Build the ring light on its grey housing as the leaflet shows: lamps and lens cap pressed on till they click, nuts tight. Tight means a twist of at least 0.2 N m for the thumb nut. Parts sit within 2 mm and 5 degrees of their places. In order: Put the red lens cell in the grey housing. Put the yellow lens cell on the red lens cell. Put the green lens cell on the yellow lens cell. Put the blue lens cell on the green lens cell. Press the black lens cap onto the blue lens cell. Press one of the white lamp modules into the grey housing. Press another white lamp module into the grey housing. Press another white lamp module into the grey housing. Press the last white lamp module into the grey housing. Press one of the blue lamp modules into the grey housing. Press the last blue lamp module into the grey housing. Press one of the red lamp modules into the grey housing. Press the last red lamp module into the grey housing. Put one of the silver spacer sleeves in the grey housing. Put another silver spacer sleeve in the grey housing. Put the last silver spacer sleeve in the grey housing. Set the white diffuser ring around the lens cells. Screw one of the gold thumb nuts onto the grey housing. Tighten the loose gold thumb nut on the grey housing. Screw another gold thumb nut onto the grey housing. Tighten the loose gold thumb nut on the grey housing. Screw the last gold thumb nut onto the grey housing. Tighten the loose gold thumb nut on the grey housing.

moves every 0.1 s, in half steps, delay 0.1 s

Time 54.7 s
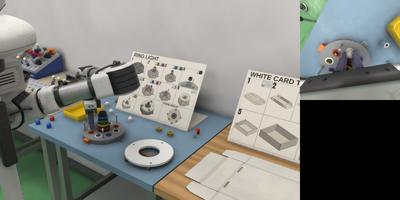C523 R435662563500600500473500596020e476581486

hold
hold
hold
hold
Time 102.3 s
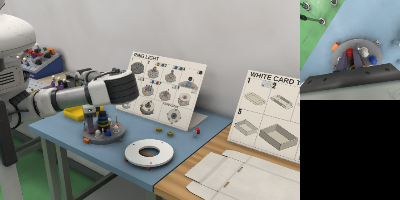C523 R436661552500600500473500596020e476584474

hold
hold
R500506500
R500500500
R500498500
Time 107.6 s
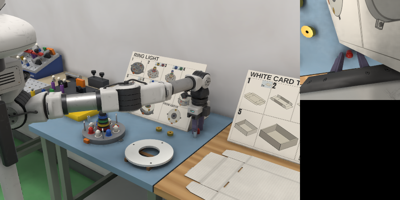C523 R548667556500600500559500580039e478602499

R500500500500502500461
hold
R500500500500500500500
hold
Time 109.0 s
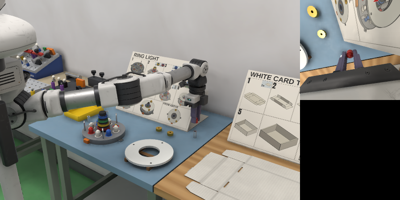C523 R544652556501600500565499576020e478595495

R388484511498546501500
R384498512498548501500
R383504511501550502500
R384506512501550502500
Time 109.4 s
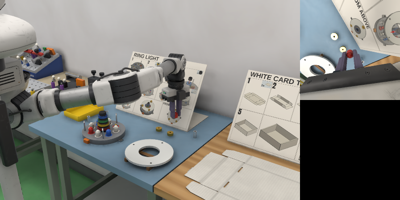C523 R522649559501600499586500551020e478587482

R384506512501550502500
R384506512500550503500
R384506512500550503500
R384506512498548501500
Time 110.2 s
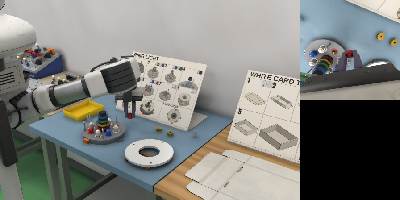C523 R474652564501600500599499483020e474576475

R426526508501532502500e506512519
R456528506498520501500e504506517
R481522503498510501500
hold
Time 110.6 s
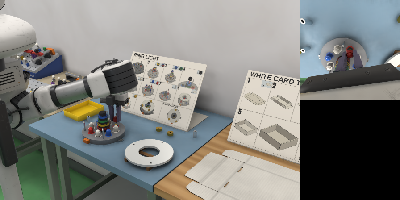C523 R460657566500600500593500463020e475578479

R500500500
hold
hold
R503506497
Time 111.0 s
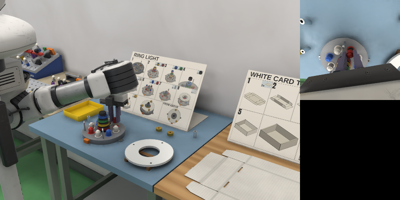C523 R460657566500600500593500463020e475578479

R505510496
R503514497
R500516500
R500518500
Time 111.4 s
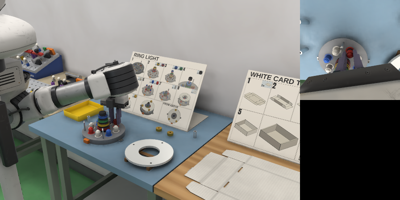C523 R461660565500600500593500463020e475579479

R500518500
R500518500
R500518500
R500518500
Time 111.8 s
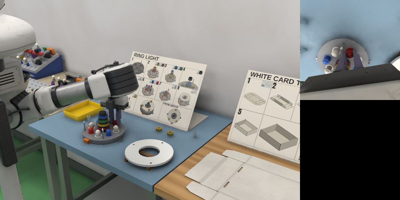C523 R461661565500600500593500463020e476580479

hold
hold
R500504500
R500498500
hold
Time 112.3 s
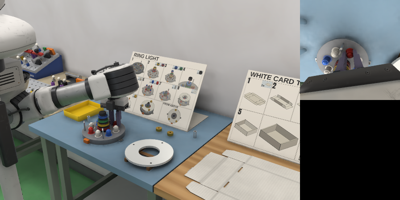C523 R461662565500600500593500463020e476581479

hold
R500496500500500500510
hold
hold
hold
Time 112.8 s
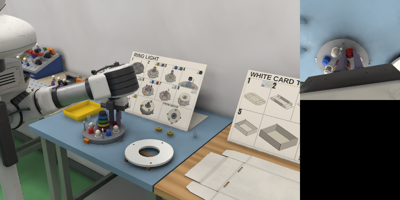C523 R461662565500600500593500463020e476580479

hold
hold
hold
R500502500
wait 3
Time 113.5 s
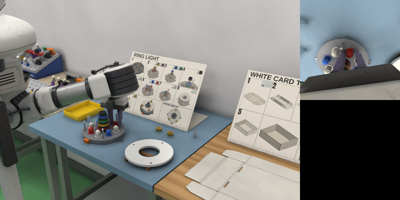C523 R461661565500600500593500463030e476580479

R500484500
R498464501500498500503
R487444509500486500500
R472436519500470500500
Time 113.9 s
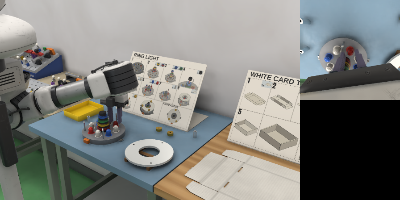C523 R460656565500600500593500464030e475579479

R451454534500450500500
R436480545500434500500
R427500550500426500500
R425504551500426500500
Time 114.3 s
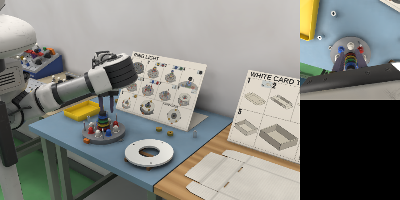C523 R449649573500600500600500502033e475576486

R427504550500426500500
R427508550500426500500
R433524547501430502500
R440538541501440502500
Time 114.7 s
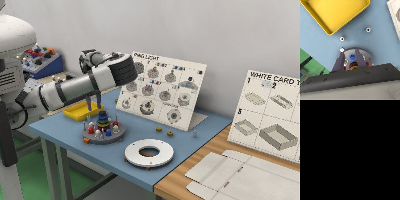C523 R434650584500600500585500553033e474579502

R461544525500462500500
R481540511500482500500
R495524504
hold
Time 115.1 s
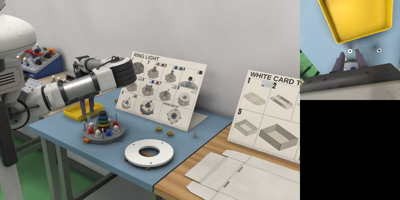C523 R427659588500600500569500572033e473585512

hold
hold
R500510500
R501522502
R501528502
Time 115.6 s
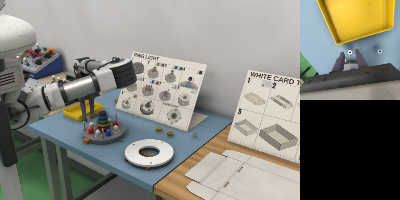C523 R427660588500600500570500572033e473586512

R501526502
R500518500
R500510500
hold
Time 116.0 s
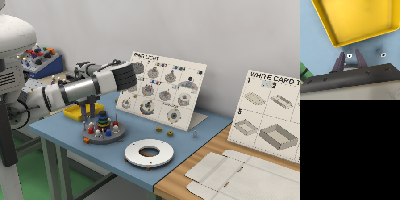C523 R427665589500600500570500572033e473588513

R500502500
R500500500500500500467
hold
R500500500
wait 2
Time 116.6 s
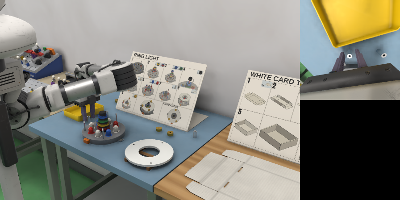C523 R427665589500600500570500572027e473589513

hold
hold
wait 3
R502482496500496500500
R501464486500490500500
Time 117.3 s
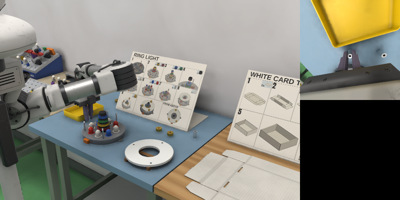C523 R427665589500600500570500572012e473589513

R503446461500470500500
R504438434500448500500
R505438414500430500500
R507444404499422498500
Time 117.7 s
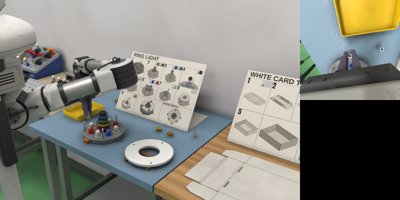C523 R428655581500600500553500585012e475584505

R507452404499422498500
R507460410497426500500
R504484431498444501500
R500506457498464501500
